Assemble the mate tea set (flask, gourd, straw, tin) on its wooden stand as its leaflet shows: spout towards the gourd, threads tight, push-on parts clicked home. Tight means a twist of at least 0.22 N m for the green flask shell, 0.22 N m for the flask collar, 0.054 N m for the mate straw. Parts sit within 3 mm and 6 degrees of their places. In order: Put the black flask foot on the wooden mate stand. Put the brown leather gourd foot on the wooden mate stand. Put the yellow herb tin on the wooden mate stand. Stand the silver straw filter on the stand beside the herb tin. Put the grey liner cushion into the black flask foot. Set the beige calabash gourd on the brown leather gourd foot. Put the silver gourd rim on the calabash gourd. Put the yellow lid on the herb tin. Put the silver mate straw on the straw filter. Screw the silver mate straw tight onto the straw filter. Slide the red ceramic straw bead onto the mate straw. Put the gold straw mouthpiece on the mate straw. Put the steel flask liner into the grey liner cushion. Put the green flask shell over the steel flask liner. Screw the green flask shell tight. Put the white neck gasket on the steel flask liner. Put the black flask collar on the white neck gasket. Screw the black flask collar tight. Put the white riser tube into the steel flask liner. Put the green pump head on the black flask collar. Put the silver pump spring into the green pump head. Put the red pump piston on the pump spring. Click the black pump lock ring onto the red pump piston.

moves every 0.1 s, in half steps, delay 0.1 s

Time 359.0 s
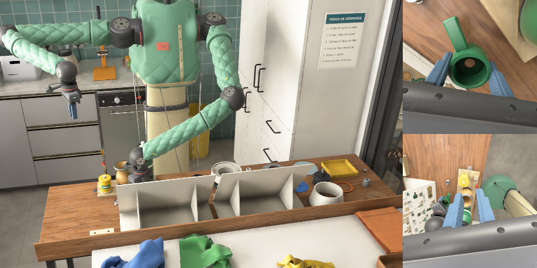C529 R359714680500600500446500584023e270645769 L433806663500600500569500572059e542693700

L502384503500486500500e514446485
L503384505502484499500e512446486
L501384509502484499500e511448488
L500384514500484500500e509446489
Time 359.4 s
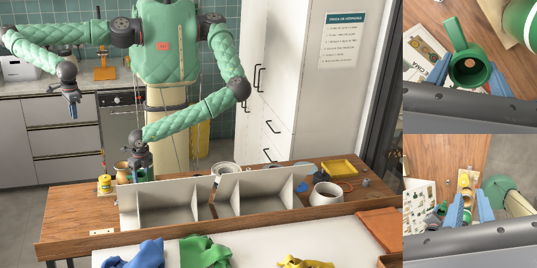C529 R359714680500600500446500584023e270645769 L433782664500600500561500579059e547680697

L502386523500486500500e511448492
L502392535500486500500e513450494
L501398553500484500500e511454495
L500414570503484500500e510466498
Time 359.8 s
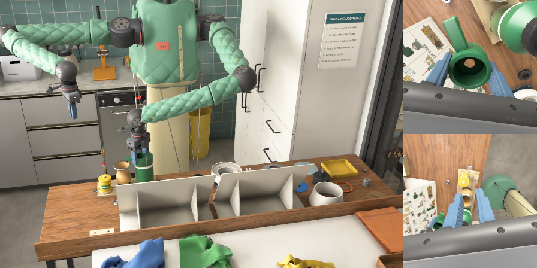C529 R359714680500600500446500584023e270645769 L432759669500600499552501586059e553668696

L500434590503486500500e509474499
L501458602502486499500e504488499
L500482598500486500500
L500500580500488500500
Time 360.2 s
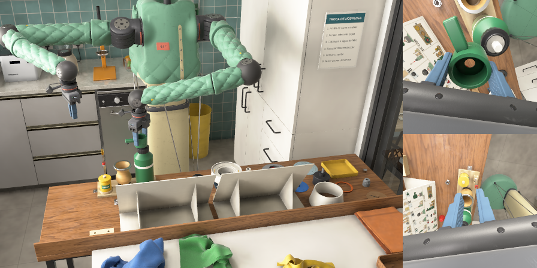C529 R359714680500600500446500584023e270645769 L432747688500600500542500591059e556663696

L501524550
L502534520
L502526506503498500500
hold
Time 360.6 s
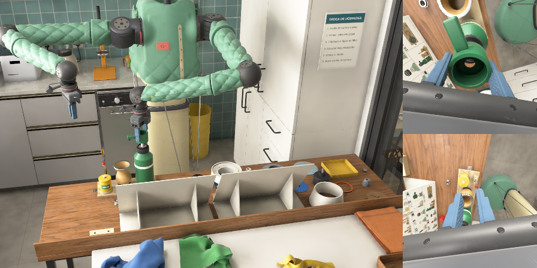C529 R359714680500600500446500584023e270645768 L432752697500600500538500592059e555668697

L502498503498500501500
hold
hold
L502504503500502500500
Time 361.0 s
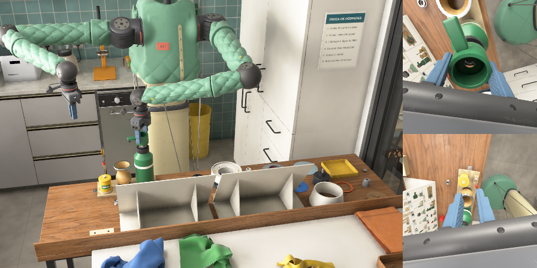C529 R359714680500600500446500584023e270645769 L432753697500600500538500593059e555668697

L501512502500504500500
L501516502
L501516502
L502516503
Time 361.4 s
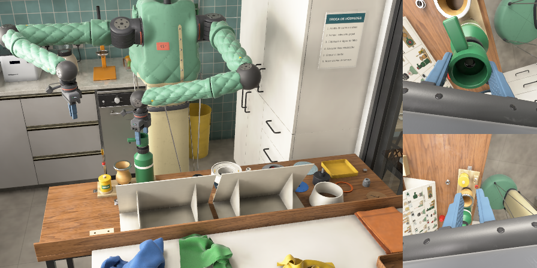C529 R359714680500600500446500584023e270645769 L432756697500600500540500592059e555670697

L502516503
L502518503
L502522503
R501498502 L502520503
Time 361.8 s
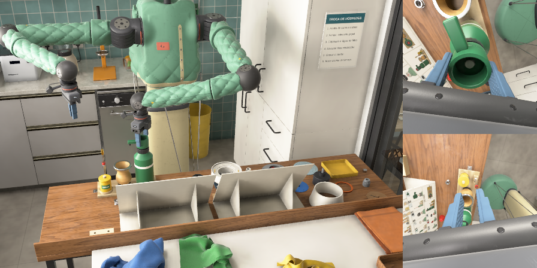C529 R359714680500600500446500584023e270645769 L432758697500600500540500592059e555672697

hold
hold
hold
L502504503
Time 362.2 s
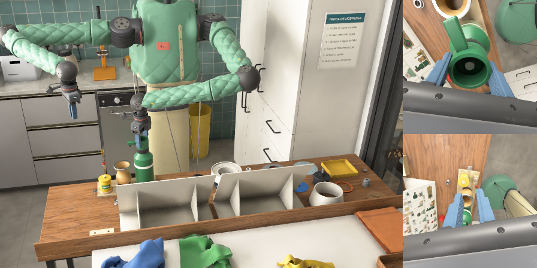C529 R359714680500600500446500584023e270645768 L432759697500600500540500592059e555672697

L502498503500500500510e491496497
L502496503e491496497
hold
hold
hold
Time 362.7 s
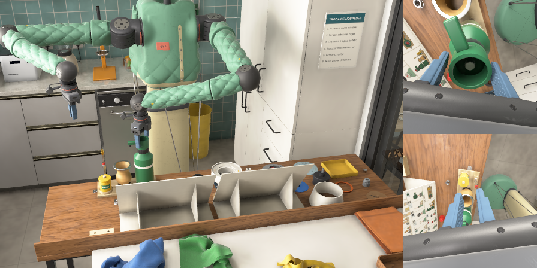C529 R359714680500600500446500584023e270645769 L432759696500600501540500592069e555671697

hold
hold
hold
L501468502
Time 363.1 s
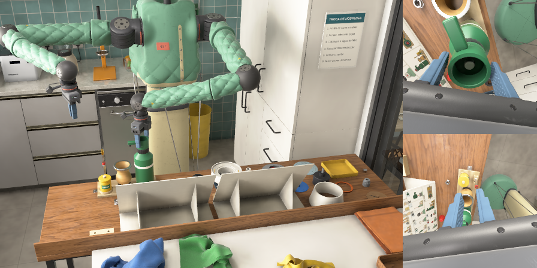C529 R359714680500600500446500584023e270645769 L432758697500600500540500592069e555671697

L501438502
L497422495500502500500
L488428489500504500500
L472452466500506500500
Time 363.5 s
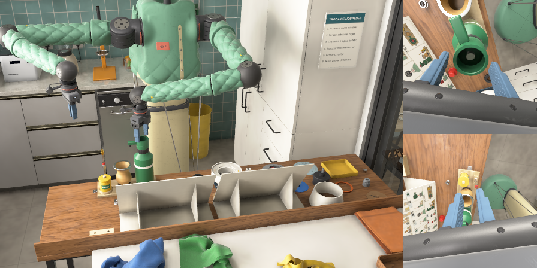C529 R359714680500600500446500584023e270645769 L431746696500600501540500591069e555663696

L455482446500506500474e442494487
L443512432500506500500e429508486
L442532431500506500500
L445548431498508501500
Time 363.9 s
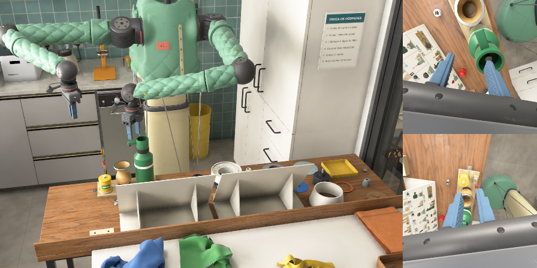C529 R359714680500600500446500584023e270645769 L421744683500600501544499590043e543664694

L446554433498508501500
L452564441497508500500
L456574448497508500500
L464584455498508501500e429554506
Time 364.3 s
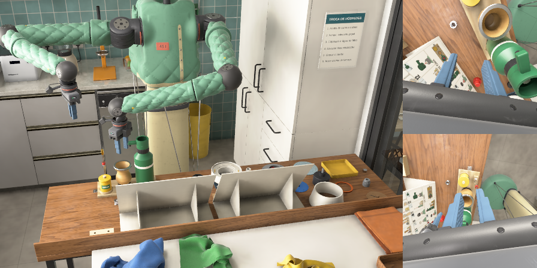C529 R359714680500600500446500584023e270645769 L410758669501600501550499587043e529673693

L471590462498506501500e434556510
L477598470498506501500e439564514
L483600480498508501500e444568517
L491602487497508502500e449566518
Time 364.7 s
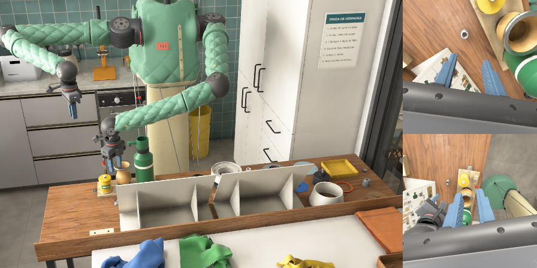C529 R359714680500600500446500584023e270645768 L403777661500600501554499584043e518684695

L494602495496508501500
L500600500497506500500
L500592503498506501500
L502576503498506501500
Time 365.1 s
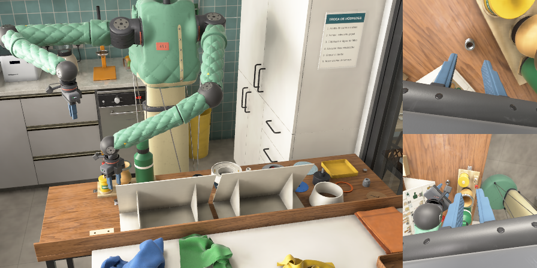C529 R359714680500600500446500584023e270645768 L402799659500600501558499581043e512697700

L502554503e465536517
L502524503
L502506503
hold
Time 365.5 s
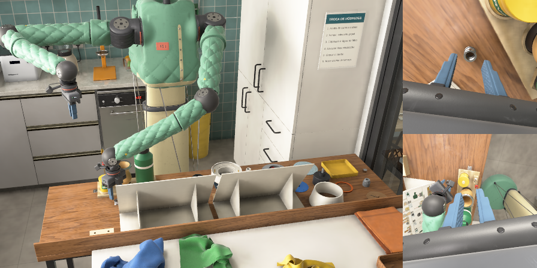C529 R359714680500600500446500584023e270645768 L402809659500600500560500580043e510700701

hold
L501514502500502500500
L501530502
L502530503
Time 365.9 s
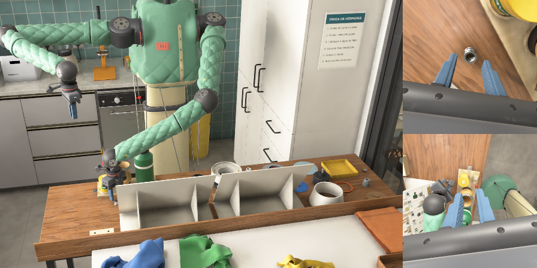C529 R359714680500600500446500584023e270645768 L402813659500600500561500579043e509703702

L502520503
L502510503
hold
hold
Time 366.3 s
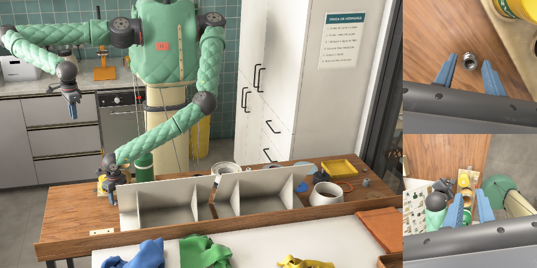C529 R359714680500600500446500584023e270645768 L402816659500600500561500579043e508705703

L501496502500500500476
hold
hold
hold
hold
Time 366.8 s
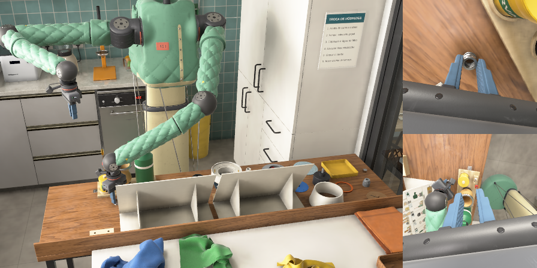C529 R359714680500600500446500584023e270645768 L402816659500600500561500579024e508705703

L502496503500500500492
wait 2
L502464503
L502428503e506464484
L506400505e516448477
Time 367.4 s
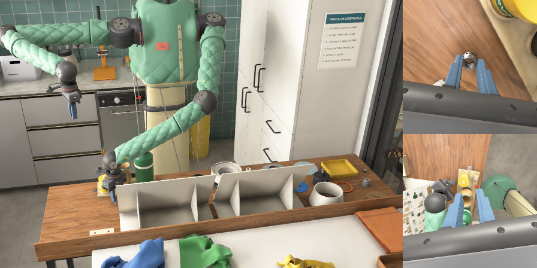C529 R359714680500600500446500584023e270645768 L402809659500600500561500579024e510700701

L508390511e521444478
L513388518e525444480
L516388523e526444482
L522392528e533444484
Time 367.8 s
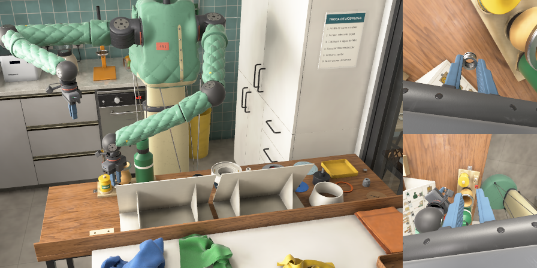C529 R359714680500600500446500584023e270645768 L405786662500600500561500579024e519686696

L527396535
L534398542
L539400549
L542406553e545452495
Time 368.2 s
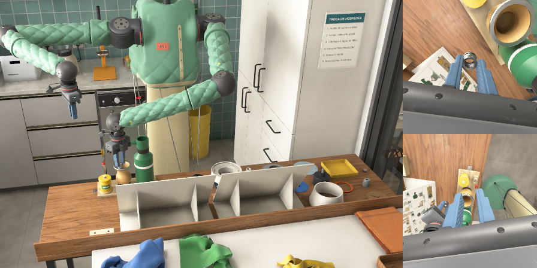C529 R359714680500600500446500584023e270645769 L411764670500600500561500579024e531674694

L547410560e547450497
L550414565e549456500
L553418568e550456502
L555426569
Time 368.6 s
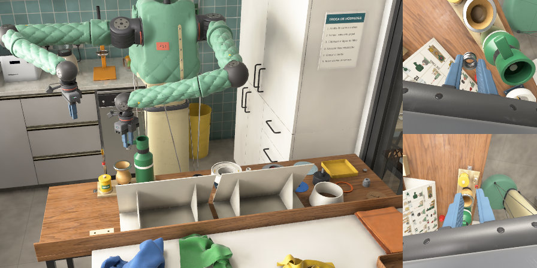C529 R359714680500600500446500584023e270645769 L421747683500600500561500579024e544662694

L555438569
L548470562
L538502551
L523528530
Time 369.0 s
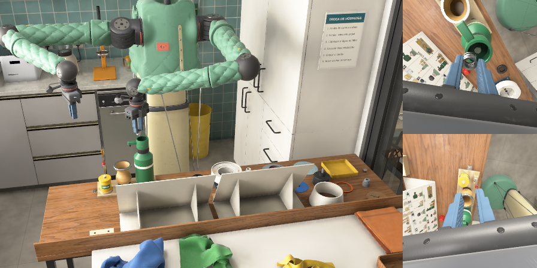C529 R359714680500600500446500584023e270646769 L431740695500600500561500579024e555658696

L510538515
L503528505
L501508502
hold
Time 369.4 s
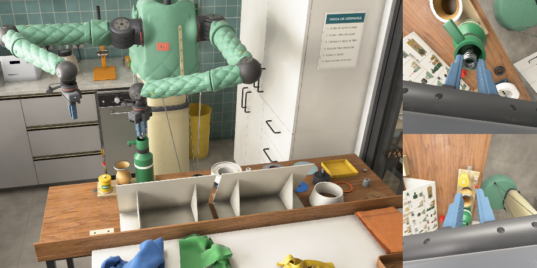C529 R359714680500600500446500584023e270646769 L432746696500600501561499579024e555662696

hold
hold
hold
L502502503
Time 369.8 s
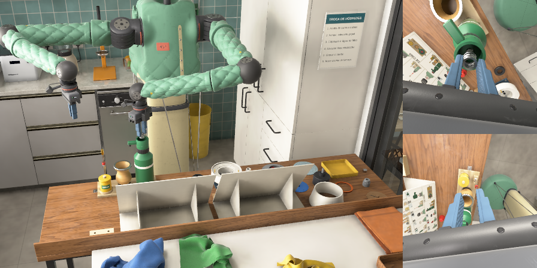C529 R359714680500600500446500584023e270646769 L432745697500600501561499579024e555662696

L502508503
L502512503
L502514503
L502512503
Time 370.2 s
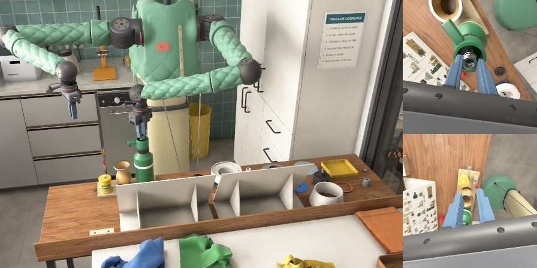C529 R359714680500600500446500584023e270646769 L432748697500600501561499579024e555664696

L502512503
hold
hold
hold
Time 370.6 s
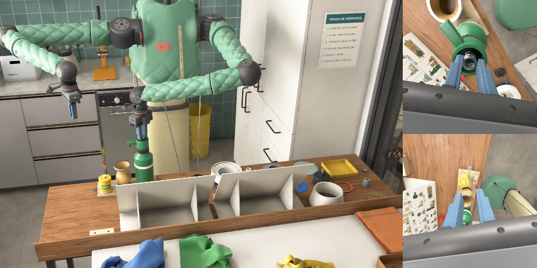C529 R359714680500600500446500584023e270646769 L432750697500600501561499579024e555665696

L502498503500500500510
hold
hold
L501496502
hold
